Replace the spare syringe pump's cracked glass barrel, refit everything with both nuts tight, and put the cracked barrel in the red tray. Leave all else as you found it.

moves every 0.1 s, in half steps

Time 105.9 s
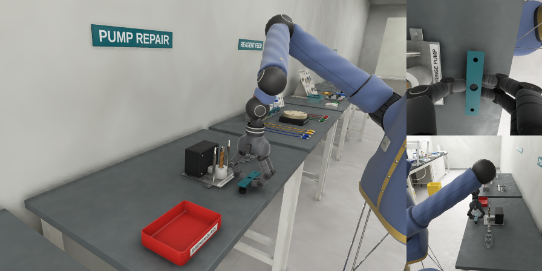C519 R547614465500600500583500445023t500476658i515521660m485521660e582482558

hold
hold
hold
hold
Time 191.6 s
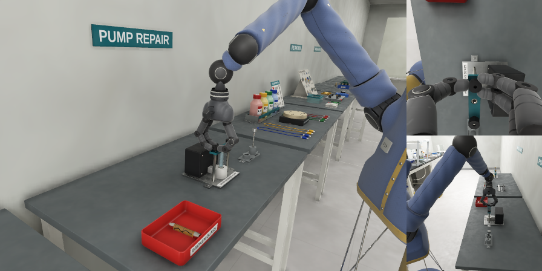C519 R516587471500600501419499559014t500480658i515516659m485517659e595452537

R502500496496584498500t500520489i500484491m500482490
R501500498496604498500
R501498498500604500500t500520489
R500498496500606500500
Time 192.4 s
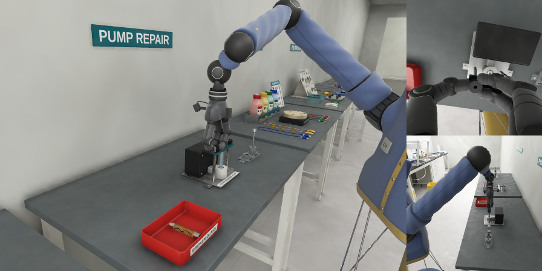C519 R515587471500600499546500589012t500481658i515514659m485516659e585467552

R500498500500604500500
R500498500500604500500
R500498500500606500500e480534515
R500500500501604498500
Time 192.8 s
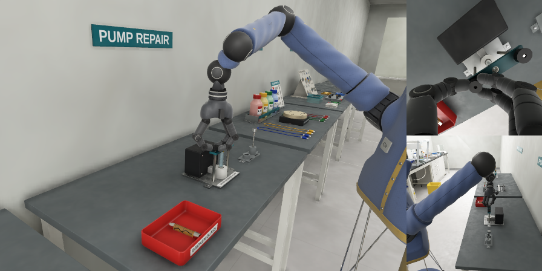C519 R515587471500600499597500523012t500481658i515514659m485517659e581474556

R500498500501602498500
R500498500501600498500e482528510
R500498500500600500500
R502498501502600501500
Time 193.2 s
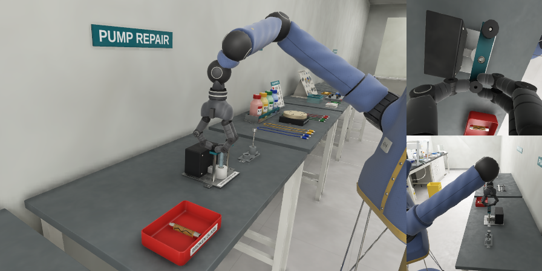C519 R515587472500600499587500451011t500482658i515514659m485517659e578479560

R502498501501600498500e485528509
R503498499501598498500
R503498499501598498500
R503498499501600498500e486526507
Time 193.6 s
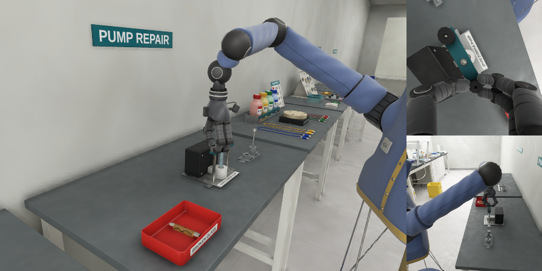C519 R516587472500600499534499406011t500482658i515515659m485517659e576485562

R503498499500600500500t500519488i500485492m500481489
R503498499500598500500e493514506
R503498499501594498500e497506501
R503498499501592498500e499500497
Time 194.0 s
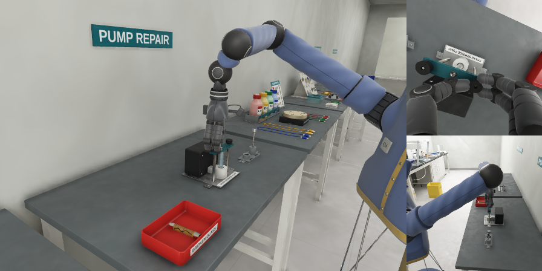C519 R516587472500600499472499404011t500482658i515515659m485517659e575487563

R503498499500592500500e504490495
R503498499500592500500t500518489i500486493m500482490e503494499
R503498497500594500500t500509495i500493497m500491496
R503498499499598497500t500499500i500499500m500499500e489524506
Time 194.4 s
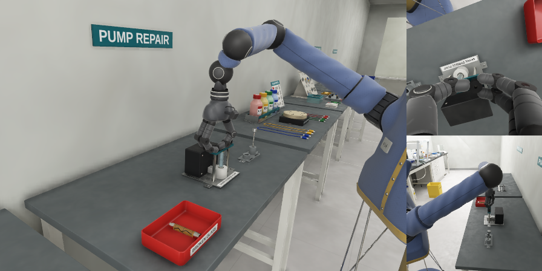C519 R516587472500600500413500450012t500481658i515515659m485517659e575487563

R503498499499584497500t500498500i500501500m500501500
R503498499500546500500t500498500i500502500m500502500e498502499
R503498499t500497500i500503500m500503500e504488495
R503494499500502500500t500495500i500507500m500506500
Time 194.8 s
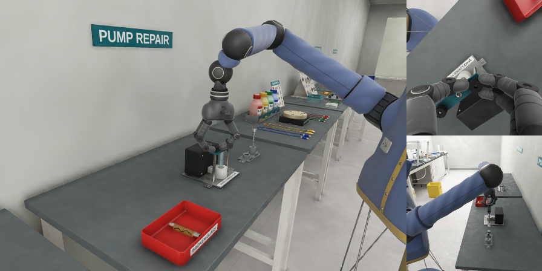C519 R516587471500600499402500478019t500478658i515518660m485520660e574487563

R502492501500484500500t500495500i500508500m500506500
R502494501500446500500t500497500i500508500
R501496498500414500500i500504500m500501500e510482493
R501498498499402502500i500501500
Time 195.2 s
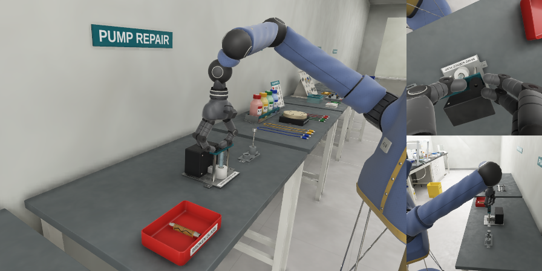C519 R516587472501600499420500439029t500474658i515526660m485525660e576485562

R500496500499400502500i500499500e512478492
R500496500500400500500i500498500
R498498499500400500500e510476487
R498498499499402502500
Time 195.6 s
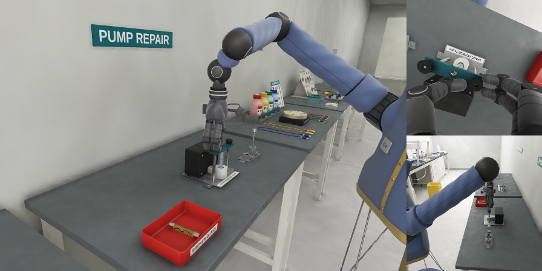C519 R516587472501600499481499402028t500474658i515524660m485524660e579479560

R499496497499400502500
R501498498501402503500e511478485
R499496497501402503500
R500496496500402500500e513474482
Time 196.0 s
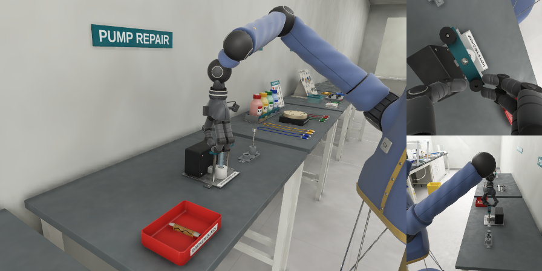C519 R515587472500600500543499410028t500474658i515524660m485524660e582474557

R500498496500398500500
R500498496499396502500e515474478
R500498496499398502500
R500496496499396502500
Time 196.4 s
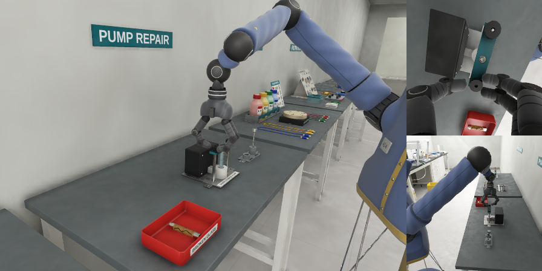C519 R515587472501600499596499472028t500474658i515524660m485524660e585468552

R502496496499396502500e515472476
R502496496500396500500
R504496495502398501500
R503498495499398502500e517474473
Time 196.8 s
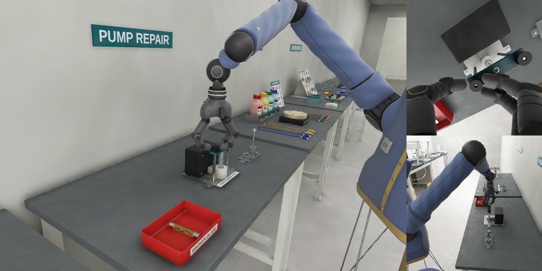C519 R515587471501600500589499545028t500474658i515524660m485524660e589461547

R504498495499396502500
R503496497499394502500
R503498497499394502500
R503498497500392500500e521472464
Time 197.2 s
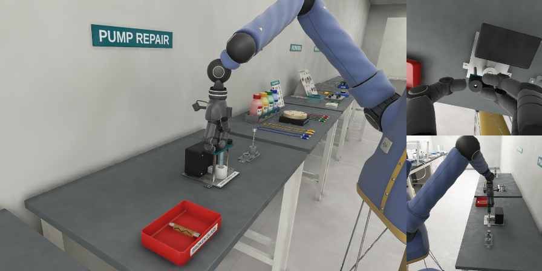C519 R515587471500600499531501595028t500474658i515524660m485524660e594455541

R505498498500392500500
R505496498499390502500
R505496498499390502500
R504498500499390502500e524474458
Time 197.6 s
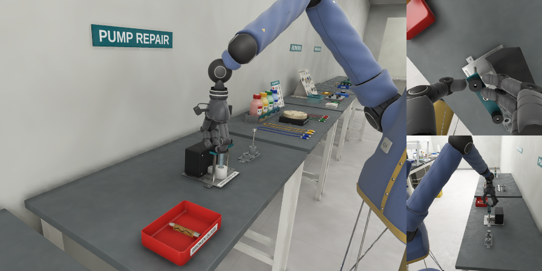C519 R516587471500600499453501588028t500474658i515524660m485524660e599448533

R504500500500392500500
R503498499500420500500t500505500i500495500m500496500
R503498499500462500500e496502498
R502500501m500496500
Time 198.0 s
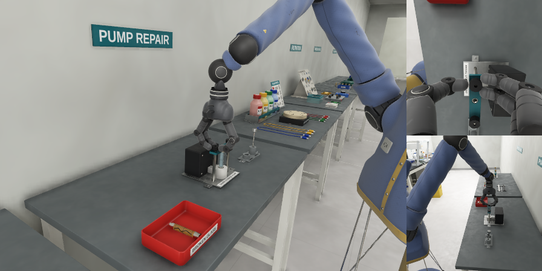C519 R516587471501600499419501558020t500478658i515520660m485521660e602445527

Rt500503500i500495500m500496500
Rt500498500m500496500
Ri500501500m500496500
Ri500501500m500496500
Rt500501500i500499500m500501500
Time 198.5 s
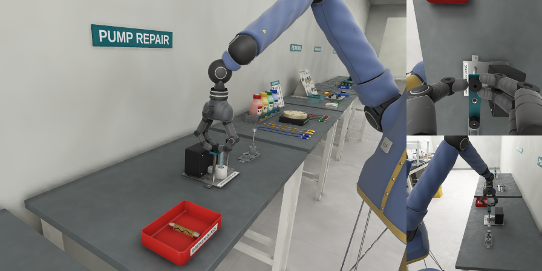C519 R516587471501600499419501559019t500477658i515519660m485517660e602445528

Rt500510496i500491497m500494497
Rt500517491i500485493m500488493
Rt500516491
Rt500514493m500489495
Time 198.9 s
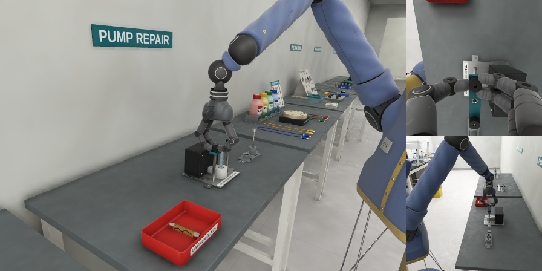C519 R516588471501600499419501559013t500481657i515516659m485515659e602445528

Rt500514493i500487494m500489495
hold
hold
R500496496500544500500e463538556
R500496496500588500500e449556578
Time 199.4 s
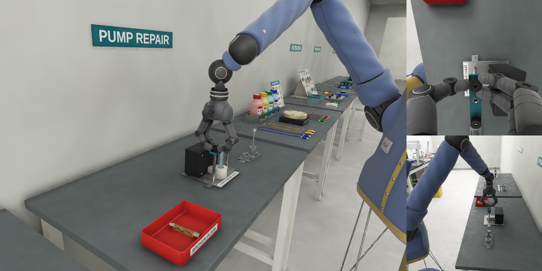C519 R516587471500600500426501568013t500481658i515517660m485515659e600448532

R499498497500608500500t500516491i500484492m500487493
R498498495503610499500t500519488i500482490m500485492
R498498495501608498500t500520488
R497498497500608500500
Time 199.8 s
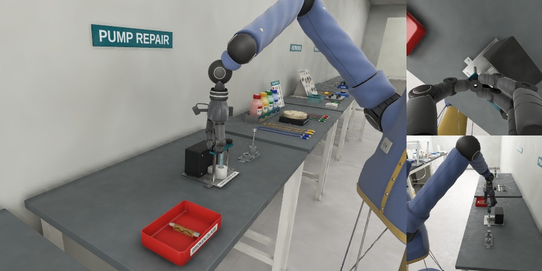C519 R516587471500600499495501600012t500481658i515516660m485515659e593456543

R496498498500606500500t500519488e473534525
R496496498501606498500
R496498498501606498500
R497498501501604498500e474536523
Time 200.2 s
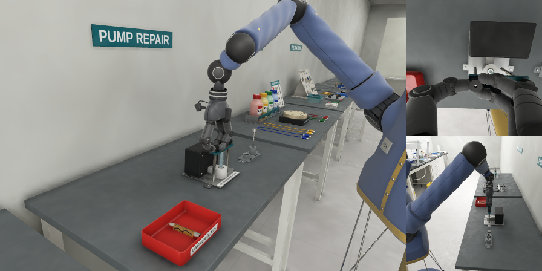C519 R515587471500600499565500576012t500481658i515516660m485515659e588463548

R497498501500606500500
R499498502500606500500
R499498502501606498500e477534520
R499498502501606498500
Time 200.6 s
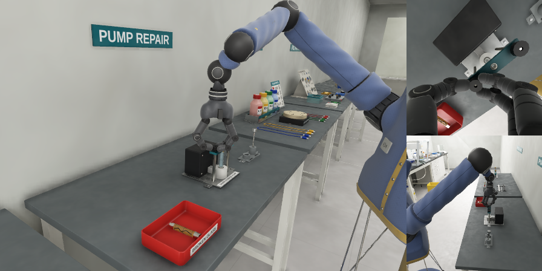C519 R515587471500600499599500510012t500481658i515516660m485515659e584470553

R501498503500606500500e480532519
R501498503500606500500
R503498503501602498500
R503498503501602498500e484530515
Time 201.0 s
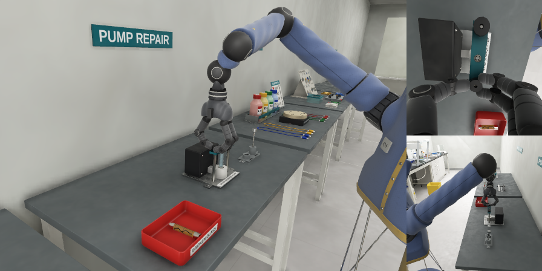C519 R515587472500600499585500447012t500481658i515516660m485515659e580476557

R504498502500600500500
R504498502500600500500
R504498502501602498500e485530513
R506498501501600498500
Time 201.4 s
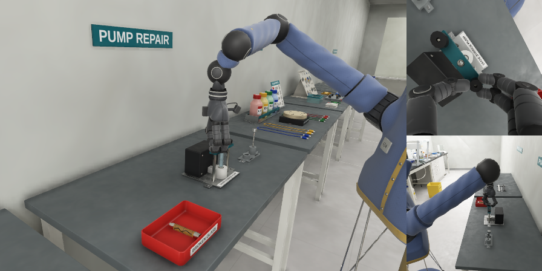C519 R515587472500600499520499402012t500482657i515517660m485515659e577481561

R507498499501602498500e487526509
R505498498500600500500
R505498498500598500500
R505498498501596498500e487524505
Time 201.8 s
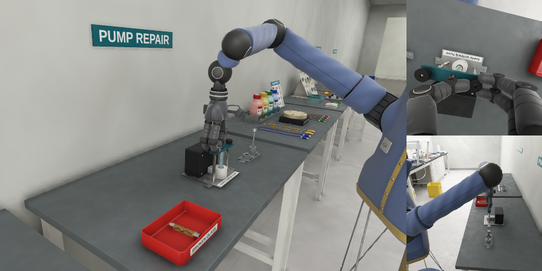C519 R516587472500600499449499414012t500482657i515517660m485515659e575487563

R506498496501592498500t500513493i500486493m500489495e495506497
R506498496503594499500t500504498i500495498m500497499e496504498
R504498495501596498500t500499500i500501500m500501500
R504498495500566500500t500498500i500502500m500502500e496508500
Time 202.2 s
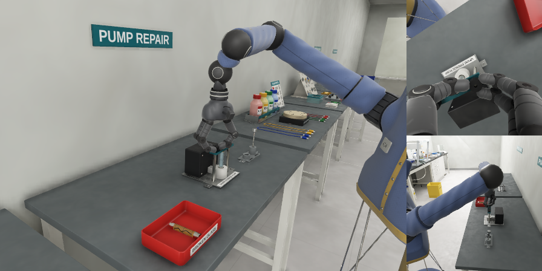C519 R516587472501600499406500466014t500480658i515517660m485516660e574489563

R503498497500528500500t500497499i500503499m500503499e504490495
R503496497t500496500i500504500m500505500
R503494497500498500500t500494501i500506500m500507500
R501494498500466500500t500497501i500506500m500507501
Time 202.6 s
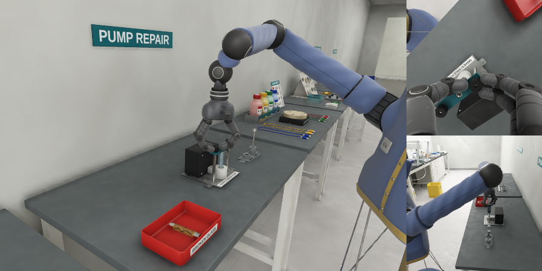C519 R516587472501600499403500478023t500476658i515522660m485521660e575487563

R500496500500428500500i500503500e507484494
R500498500499406502500m500501500
R500496500499400502500i500499500
R500496500499400502500m500499500e511478490
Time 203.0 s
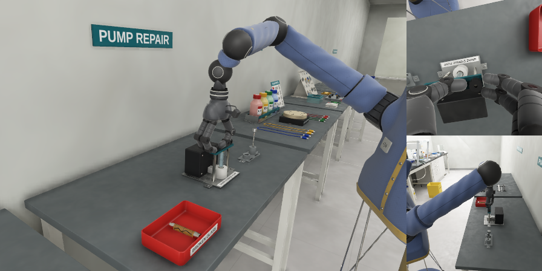C519 R516587472500600499433500426028t500474658i515525660m485525660e577483562

R500496500502402501500
R500498500502402501500
R499498497499400502500e509480489
R499498497499400502500
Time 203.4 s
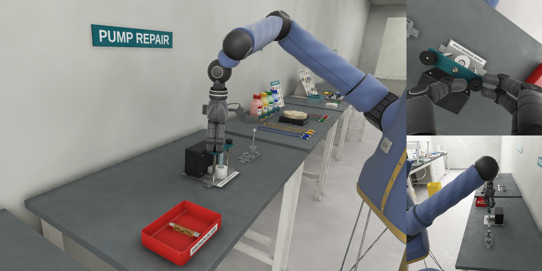C519 R516587472501600499499499400027t500474659i515524660m485524660e580477559

R499496497499402502500e512476484
R499496497500402500500
R499496497500400500500
R499498497499398502500e514474480
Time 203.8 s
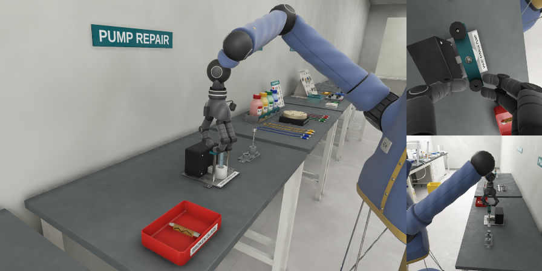C519 R515587472501600499566499425027t500474659i515524660m485524660e583472556

R500498496499398502500
R503496495499396502500
R502496496499396502500e515474476
R502498496501398503500
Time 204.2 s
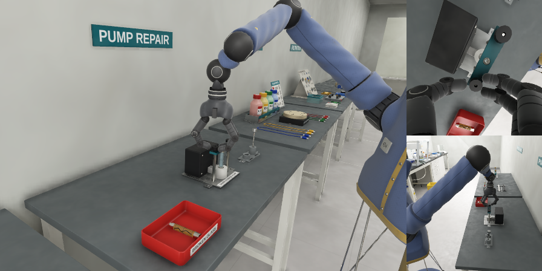C519 R515587472501600499598499481027t500474659i515524660m485524660e586465551

R503496495501396503500
R503496495500394500500e515472472
R502498496500396500500
R504498495499398502500
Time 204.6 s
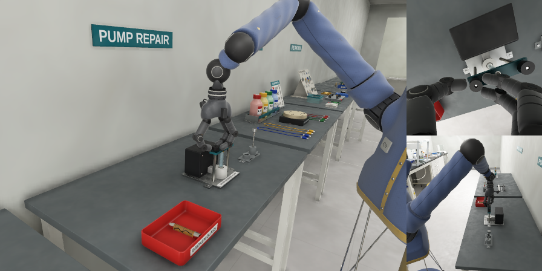C519 R515587471501600500579500562027t500474659i515524660m485524660e590459544

R505498498499392502500e522472471
R505496498499390502500
R504496495500392500500
R503496497500394500500
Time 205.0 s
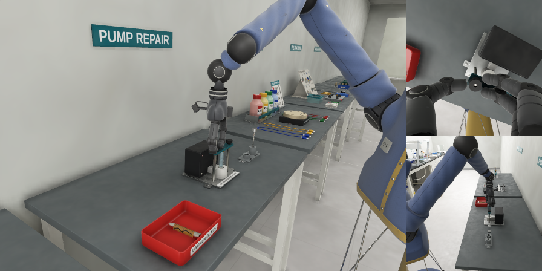C519 R516587471501600499512501599027t500474659i515524660m485524660e596452538

R503498499499392502500e523474460
R504498500499392502500
R506498501499390502500
R504498500500402500500t500505500i500495500m500495500
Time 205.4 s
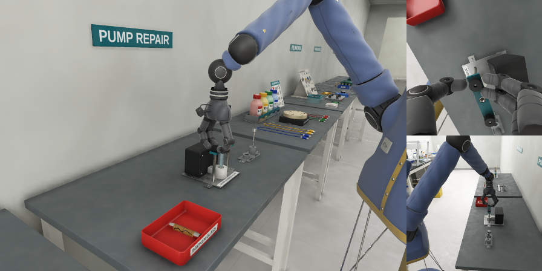C519 R516587471500600499437501578027t500474659i515524660m485524660e601446529

R503500499500440500500
R501500498i500495500m500495500e491506505
Rt500503500i500495500m500495500e487510514
Rt500499500i500495500m500499500
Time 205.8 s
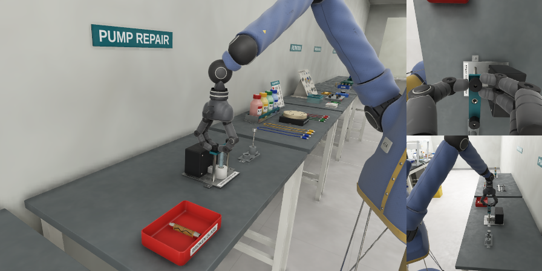C519 R516587471501600499419501558018t500479659i515519660m485519660e602445528

Rt500502498i500497499m500497499
Rt500511493i500492495m500491495
Rt500517490i500487492m500486492
Rt500513493i500490494m500490495
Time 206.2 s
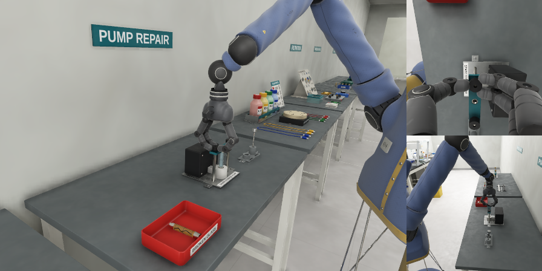C519 R516588471501600499419501559013t500481657i515517659m485516659e602446528

R502496496500508500500t500514494i500488495m500489496e487512514
R500496496500548500500t500513494m500490496e461540555
R499496497500588500500t500514493m500488495
R499498497500608500500t500516491i500485493m500486493
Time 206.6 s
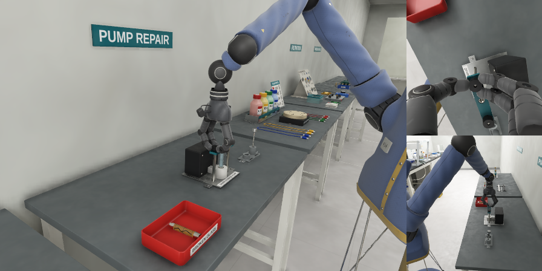C519 R516587471500600499450501587013t500481658i515517660m485516659e597451537

R497498497501608498500t500519488i500483491m500485492
R497498497501608498500
R497498497501606498500
R498498499500606500500
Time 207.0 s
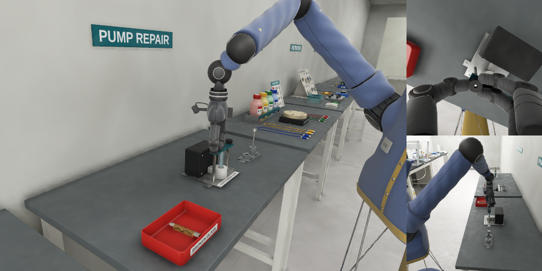C519 R516588471500600499525501597012t500482657i515516660m485516659e591458544

R498498499500606500500e475536526
R498498499501606498500
R497498501501606498500
R497498501501606498500e474534523
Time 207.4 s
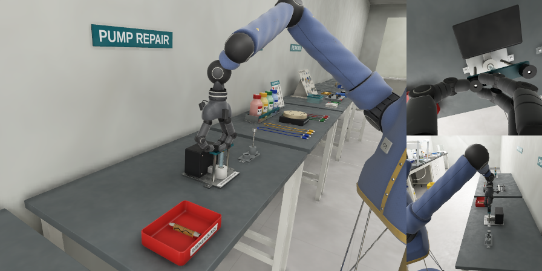C519 R515588471500600499579500561012t500482657i515516660m485516659e586465550

R499498502500606500500
R499498502500606500500
R501498503501606498500e480534519
R501498503501604498500
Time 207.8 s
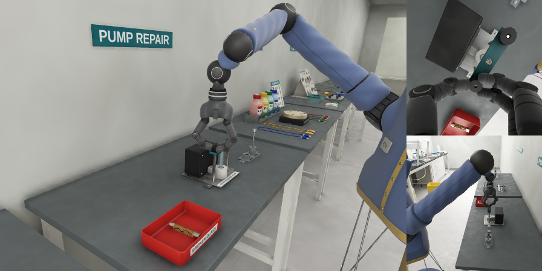C519 R515588471500600499598499480012t500482657i515516660m485516659e582471555

R502498501500602500500
R504498502500604500500e483532518
R504498502501602498500
R504498502501600498500
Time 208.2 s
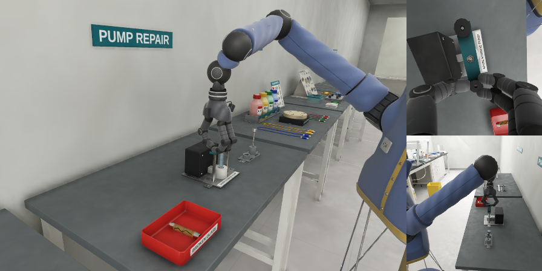C519 R515588472501600499558499419012t500482657i515517660m485516659e579477558

R504496502500600500500e484530515
R504498500500598500500
R504498500501600498500e487526509
R504496500501600498500
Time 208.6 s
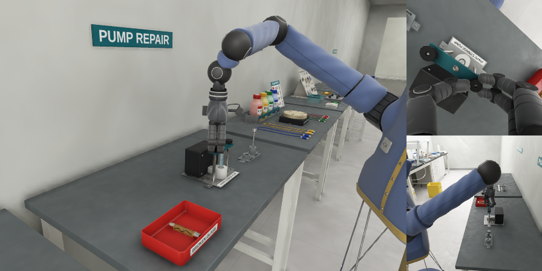C519 R516588472501600499490499401012t500482657i515517660m485516659e577483561

R505498498501600498500
R505498498500598500500e488524508
R505498498500594500500
R506496496501592498500t500512494i500488494m500490495e496506498
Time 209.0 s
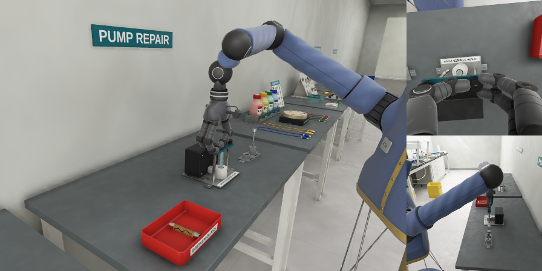C519 R516588472500600499428499431012t500482657i515517660m485516659e575488563

R504496495501594498500t500503499i500497499m500497499
R504496495503594499500t500499500i500501500m500501500e492512498
R503498497500564500500t500498500i500502500m500502500e496506500
R503498497500526500500t500497499i500503499m500503499e503492497
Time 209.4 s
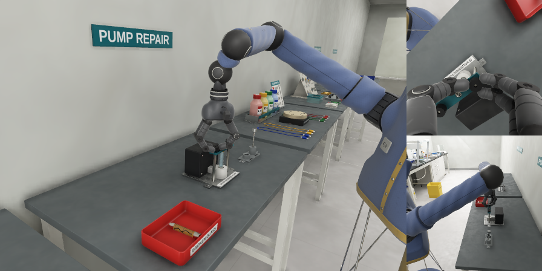C519 R516587472500600499403500477017t500479658i515519660m485518660e574488563

R503494497t500495500i500505500m500506500
R502492496500496500500t500494500i500505500m500507500
R501492498500462500500t500497501i500504500m500506500
R500496500500424500500i500502500m500503500e509482495
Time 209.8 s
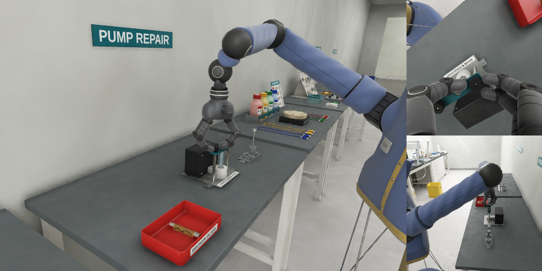C519 R516587472501600499408500461028t500474658i515524660m485525660e575486562

R500498500499404502500m500500501
R502498501499402502500m500499500
R500498500499400502500m500499500e511478490
R498496499502400501500
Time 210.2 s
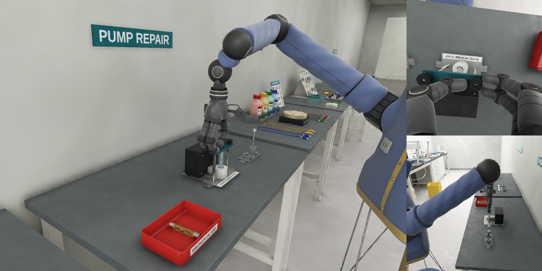C519 R516587472501600499457499410027t500475658i515525660m485524660e578481561

R499496497501400503500
R499496497499400502500e509480489
R500498500500402500500
R499496497500400500500e512474484
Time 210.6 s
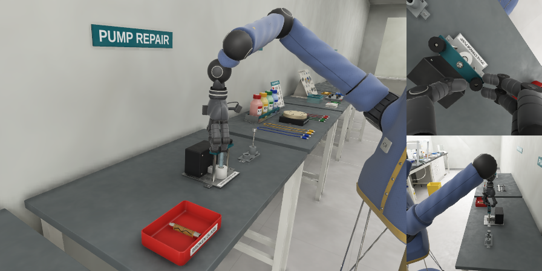C519 R515587472501600499528499404027t500475658i515525660m485524660e581476558

R499498497499402502500
R499496497499400502500e515474483
R500498496500398500500
R501496494502396501500
